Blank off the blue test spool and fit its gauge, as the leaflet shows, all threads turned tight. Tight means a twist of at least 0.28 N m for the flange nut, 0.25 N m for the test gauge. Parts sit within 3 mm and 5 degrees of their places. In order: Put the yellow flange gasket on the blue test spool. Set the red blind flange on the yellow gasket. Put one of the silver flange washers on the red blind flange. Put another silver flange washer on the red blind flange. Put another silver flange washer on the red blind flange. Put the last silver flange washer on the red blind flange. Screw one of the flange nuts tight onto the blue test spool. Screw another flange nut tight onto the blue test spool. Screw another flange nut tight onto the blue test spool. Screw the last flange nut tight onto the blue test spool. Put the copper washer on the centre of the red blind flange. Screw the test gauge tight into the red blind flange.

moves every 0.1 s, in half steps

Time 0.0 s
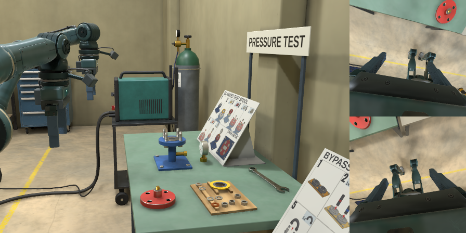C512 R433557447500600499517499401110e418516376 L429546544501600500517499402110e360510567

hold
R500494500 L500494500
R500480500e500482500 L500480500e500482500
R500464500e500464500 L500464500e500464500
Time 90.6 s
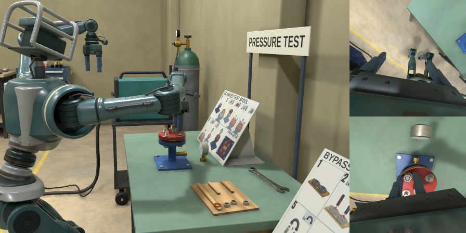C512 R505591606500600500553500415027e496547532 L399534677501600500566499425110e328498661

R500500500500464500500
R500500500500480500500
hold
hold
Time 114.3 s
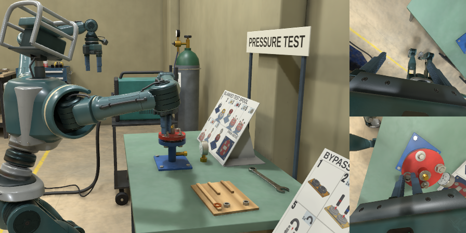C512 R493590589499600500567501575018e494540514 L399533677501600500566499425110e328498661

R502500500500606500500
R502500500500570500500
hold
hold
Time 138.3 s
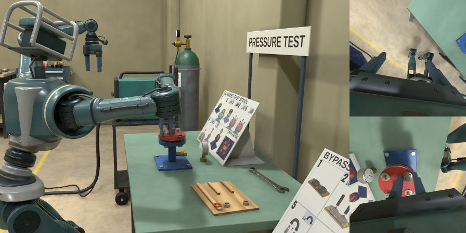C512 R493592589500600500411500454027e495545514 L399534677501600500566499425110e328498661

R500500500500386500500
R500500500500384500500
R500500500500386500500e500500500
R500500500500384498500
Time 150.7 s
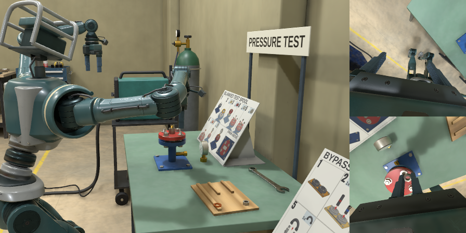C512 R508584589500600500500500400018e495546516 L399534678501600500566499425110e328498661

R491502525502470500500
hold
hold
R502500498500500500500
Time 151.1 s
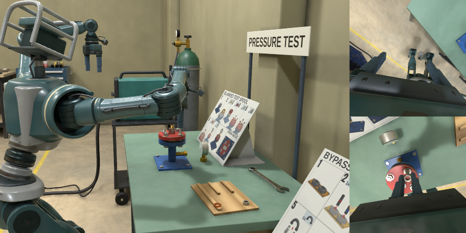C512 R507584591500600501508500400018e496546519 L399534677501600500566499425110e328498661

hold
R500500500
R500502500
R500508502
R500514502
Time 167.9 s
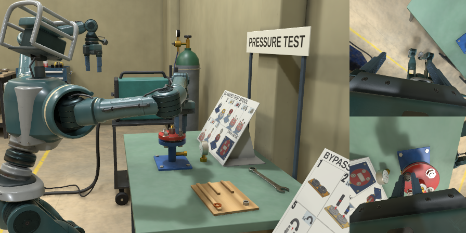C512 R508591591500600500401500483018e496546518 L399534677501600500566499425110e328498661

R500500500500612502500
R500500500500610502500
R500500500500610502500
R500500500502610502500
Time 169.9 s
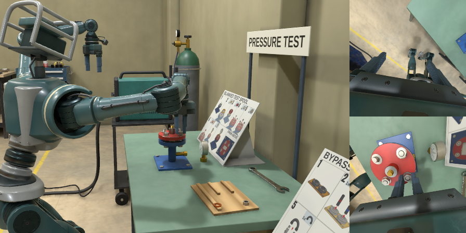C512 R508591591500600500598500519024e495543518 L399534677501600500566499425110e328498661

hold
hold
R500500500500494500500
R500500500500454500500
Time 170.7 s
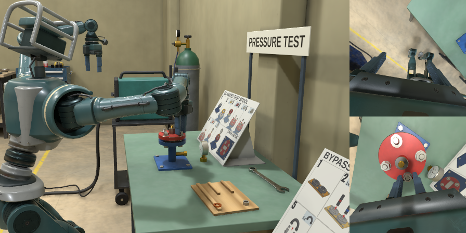C512 R508591591499600500551500586027e495545518 L399534677501600500566499425110e328498661

R500500500500384498500
R498500500500386498500
R500500500500384498500
R500500500500386498500
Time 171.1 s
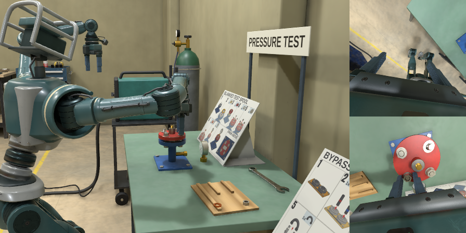C512 R507591591500600500470500595027e495545518 L399534677501600500566499425110e328498661

R500500500500386500500
R500500500500386500500e500500500
R500500500500386498500
R500500500500384498500
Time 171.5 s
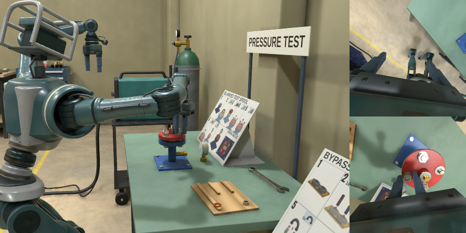C512 R507591591500600500409500543027e496546518 L399534677501600500566499425110e328498661

R500500500500384498500
R500500500500384498500
R500500500500386498500
R500500500500384500500e500500500
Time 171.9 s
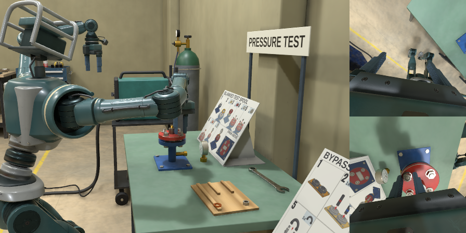C512 R507591591500600500408501462027e496548518 L399534677501600500566499425110e328498661

R500500500500386500500
R500500500500384498500
R500500500500386498500
R500500500500386498500
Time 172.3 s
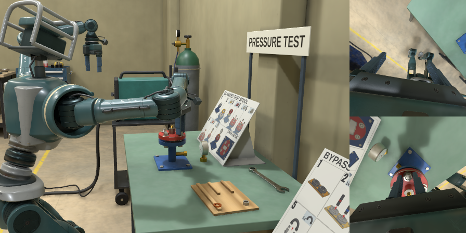C512 R507591591500600501467501406027e496548518 L399534677501600500566499425110e328498661

R500500500500386498500e500498500
R500500500498384498500
R500500500498390500500
R500502500500412500500
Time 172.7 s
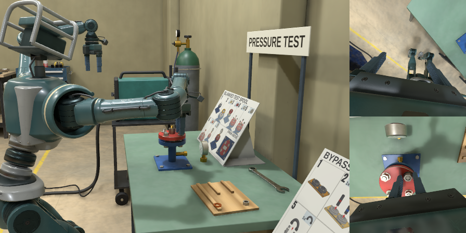C512 R507591591500600500545500411027e496548518 L399534677501600500566499425110e328498661

R500500500500438500500
R500500500500464500500
R500500500500478500500
hold
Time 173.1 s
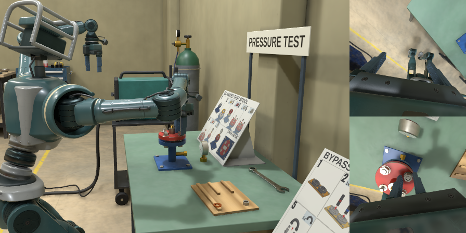C512 R507591591500600500566500425027e496549518 L399534677501600500566499425110e328498661

hold
hold
R500500500500500500483
hold
hold
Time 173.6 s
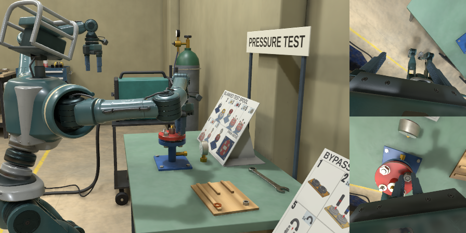C512 R507591591500600500566500425019e496549518 L399534677501600500566499425110e328498661

hold
hold
hold
R500500500500524500500
R500500500500566500500
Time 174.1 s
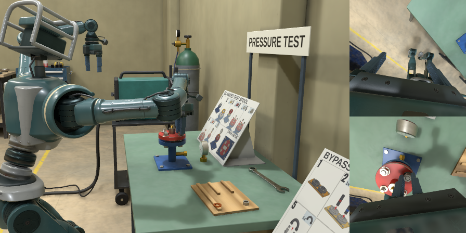C512 R507591591500600500556500417018e496549518 L399534677501600500566499425110e328498661

R500500500500598500500e500492502
R500500500500610502500
R500500500500612502500
R500500500500612502500
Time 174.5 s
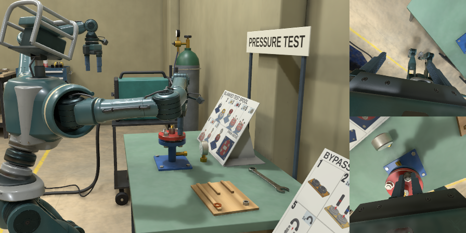C512 R507591591500600500481500402018e496548518 L399534677501600500566499425110e328498661

R500500500502612502500
R500500500502610502500e498492496
R500500500500610502500
R500500500500610502500
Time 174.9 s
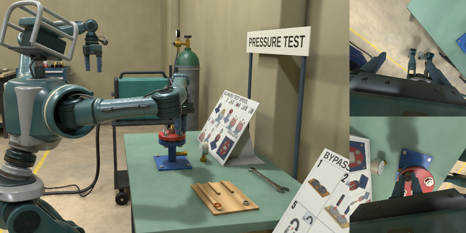C512 R507591591500600500416500446018e496547518 L399534677501600500566499425110e328498661

R500500500500612500500
R500500500500610500500
R500500500500610502500
R500500500500610502500
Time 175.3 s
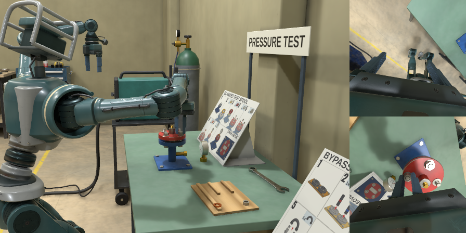C512 R508591591500600500403500523018e496547518 L399534677501600500566499425110e328498661

R500500500500612502500e498492496
R500500500500612502500
R498500500502612502500
R498500500502610502500
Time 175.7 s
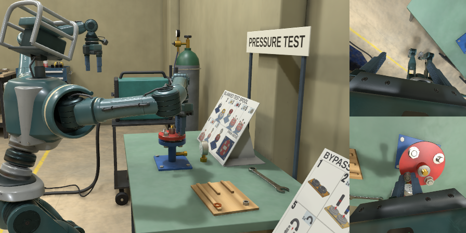C512 R508591591501600500449501586018e496546518 L399534677501600500566499425110e328498661

R498500500502612502500
R498500500500610502500
R498500500502610502500e500492502
R498500500502612502500
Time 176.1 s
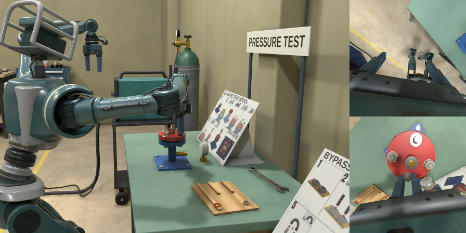C512 R508592591501600499527500596018e495545518 L399533677501600500566499425110e328498661

R498500500502612502500
R498500500502608502500
R498500502502610502500
R498500502502610502500e498492498
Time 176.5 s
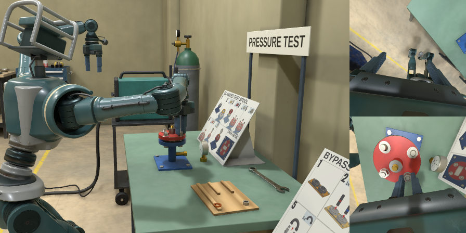C512 R508592591500600499588500547018e495544518 L399534677501600500566499425110e328498661

R498500502502588502500
R500500500502544502500
hold
hold
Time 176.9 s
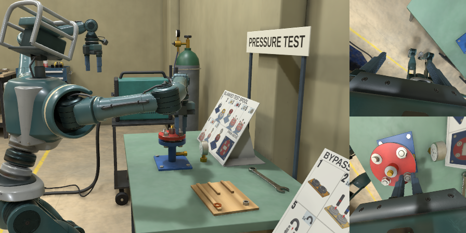C512 R508592591500600500598500520018e495543518 L399534677501600500566499425110e328498661

R500500502500500500510
R498500502500500500509
hold
hold
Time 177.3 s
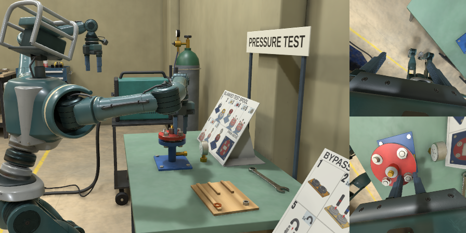C512 R507592591500600500598500520027e495543518 L399534677501600500566499425110e328498661

R502500498502492500500
R502500498500454500500
R500500500500412500500
R500500502500390500500
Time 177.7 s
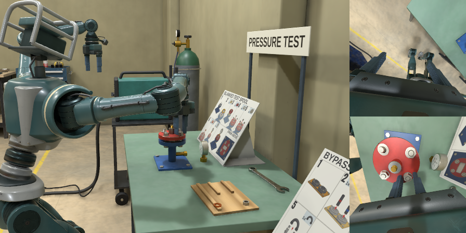C512 R507592591500600500581500558027e495544518 L399534677501600500566499425110e328498661

R500500500500386498500
R500500500500384498500e500500500
R500500498500384498500
R500500500500386498500
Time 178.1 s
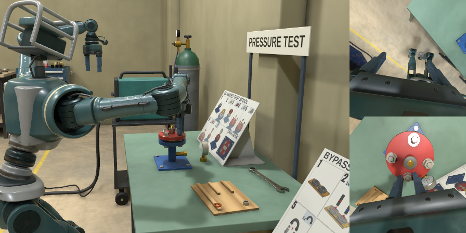C512 R507591591500600500511500599027e495545518 L399534677501600500566499425110e328498661

R500500500500386498500
R500500500500386498500
R500500500500386500500
R500500500498384500500e500498502
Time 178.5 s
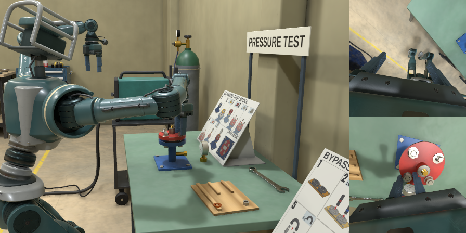C512 R507592591500600500434500575027e496547518 L399534677501600500566499425110e328498661

R500500500500386498500
R500500500500384498500
R500500500500384498500
R500500500500386498500
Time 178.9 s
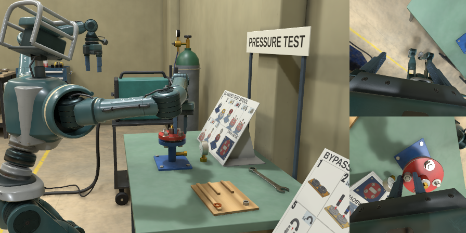C512 R507591591501600500400501501027e496547518 L399534677501600500566499425110e328498661

R500500500500386500500
R500500500500386500500e500500500
R500500500500386498500
R500500500500386498500
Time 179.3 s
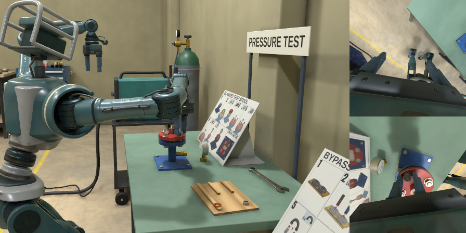C512 R507592591501600500432501427027e496547518 L399534677501600500566499425110e328498661

R500500500500384500500
R500500500500384500500
R500500500500384498500e500500500
R500500500500386498500
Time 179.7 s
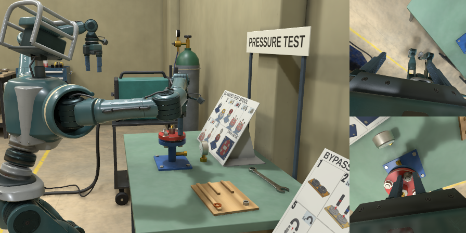C512 R507592591500600500509500400027e496548518 L399534677501600500566499425110e328498661

R500500500500390498500
R500502500500412500500
R500500500500438500500
R500500500500464500500
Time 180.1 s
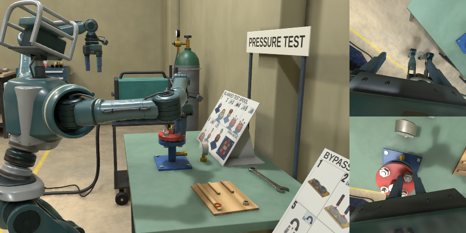C512 R507592591500600501561501421027e496549518 L399534677501600500566499425110e328498661

R500500500500480500500
R500500500500492500500
hold
hold
R500500500500500500483
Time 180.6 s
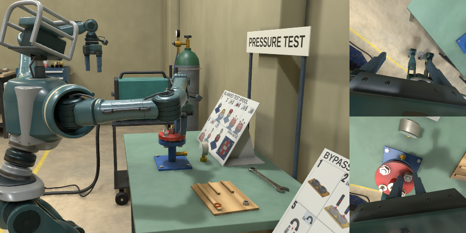C512 R507592591500600501566501425027e496549518 L399534677501600500566499425110e328498661

hold
hold
hold
hold
hold
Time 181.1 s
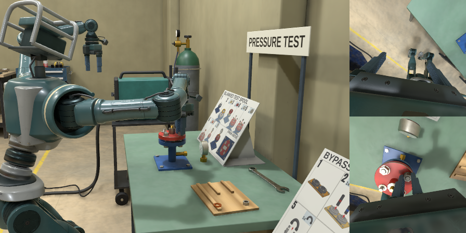C512 R507592591500600500566501425018e496549518 L399534677501600500566499425110e328498661

R500500500500524500500
R500500500500568500500e500494502
R500500500500602500500
R500500500500614502500
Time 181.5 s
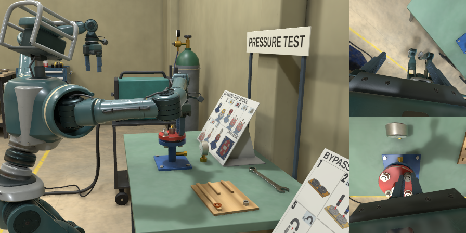C512 R507592591500600500529500404018e496549518 L399534677501600500566499425110e328498661

R500500500500614502500
R500500500500614502500e500494502
R500500500500614502500
R500500500500616502500
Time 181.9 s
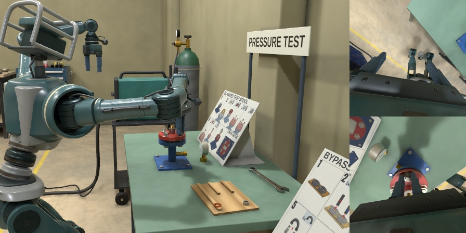C512 R507592591501600500449500414018e496548518 L399533677501600500566499425110e328498661

R500500500500616502500
R500500500502616502500e498490496
R500500500502614502500
R500500500500612502500
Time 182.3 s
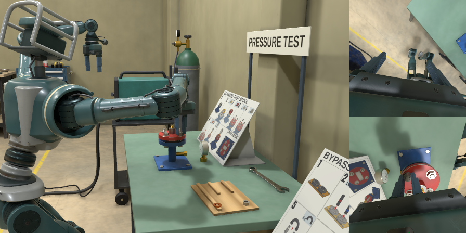C512 R508592591500600500402500480018e496547518 L399534677501600500566499425110e328498661

R500500500500616502500
R500500500500614502500
R500500500500616502500
R498500500500614502500
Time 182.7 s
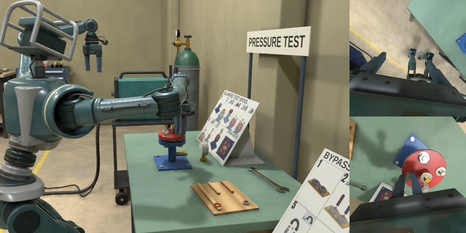C512 R508592591501600500419501559018e496546518 L399534677501600500566499425110e328498661

R498500500500614502500
R498500500502616502500e498490496
R498500500502614502500
R498500500502614502500
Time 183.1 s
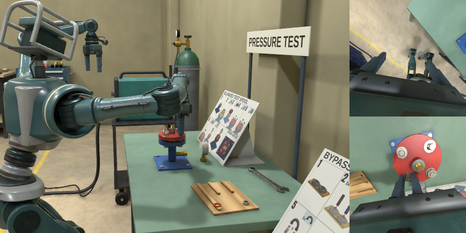C512 R508592591501600499489501599018e495545518 L399534677501600500566499425110e328498661

R498500500502616502500
R498500500502616502500
R498500500502604502500
R498500500502578502500
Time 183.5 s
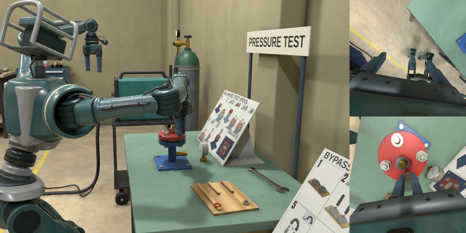C512 R508592591501600499564500577018e495545518 L399534677501600500566499425110e328498661

R498500500502552502500
R500500500500528502500
hold
R500500500
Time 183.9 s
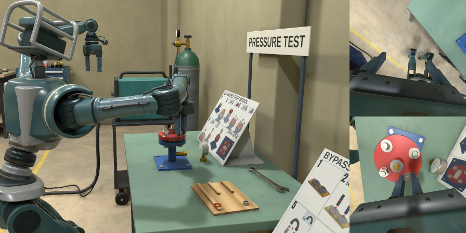C512 R507592591500600499579501561018e495545518 L399534677501600500566499425110e328498661

hold
R500500500502504500510
R500500500502504500509
R500500500500502500500
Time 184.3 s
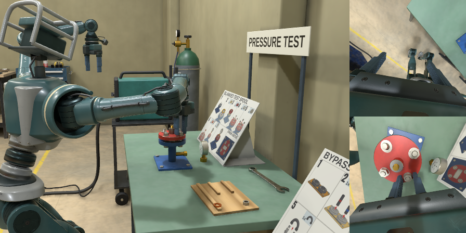C512 R507592591500600500580500560027e495545518 L399534677501600500566499425110e328498661

hold
R500488500
R500468500
R500454498500492500503e496476502
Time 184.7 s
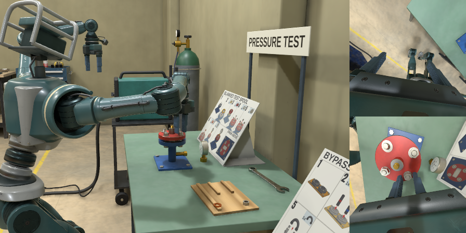C512 R508589591500600500580500560027e495544518 L399534677501600500566499425110e328498661

R503450492500476500500
R513466475500458500500
R528494451500442500500
R543520424500434498500
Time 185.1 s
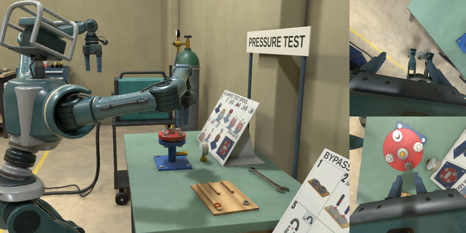C512 R510582586500600500561500580030e494542514 L399534678501600500566499425110e328498661

R553534403500432498500
R559536392500432498500
R561536390500432500500
R563538388498432500500
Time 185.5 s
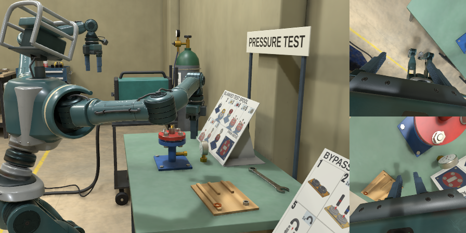C512 R522590564500600500515500599030e491548497 L399534677501600500566499425110e328498661

R563538388498432498500
R561538386498430498500
R561536388500432498500e473510451
R561536390500432498500e476506459
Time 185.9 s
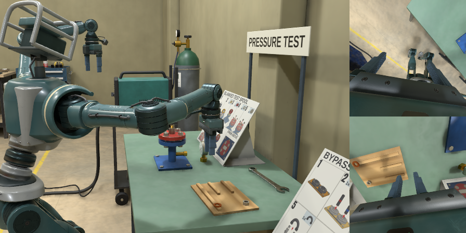C512 R534598540500600500467500594030e485552485 L399534677501600500566499425110e328498661

R561536390498432498500
R561538388498430498500
R561538388498432498500
R561538390498430498500
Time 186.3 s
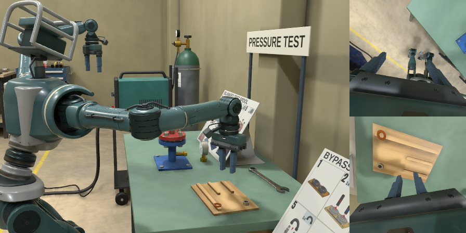C512 R547606516500600500426500567030e482554479 L399534677501600500566499425110e328498661

R558536398498430498500
R548536417498438500500
R530534447498452500500
R517526474500468498500
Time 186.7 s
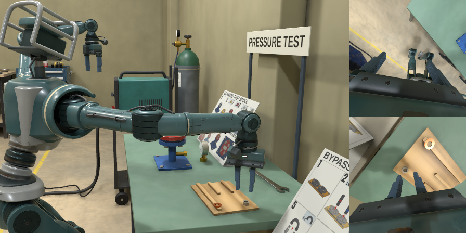C512 R556613498500600500405500530030e483555482 L399534677501600500566499425110e328498661

hold
hold
R500500502
hold
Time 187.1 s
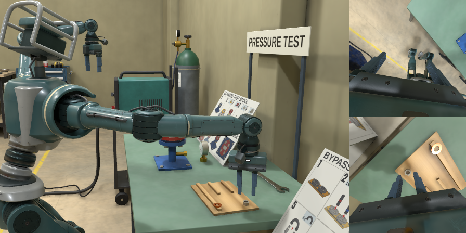C512 R557615497500600500403500524030e484556482 L399534677501600500566499425110e328498661

R500508500
R500522502
R500530502
R500532500
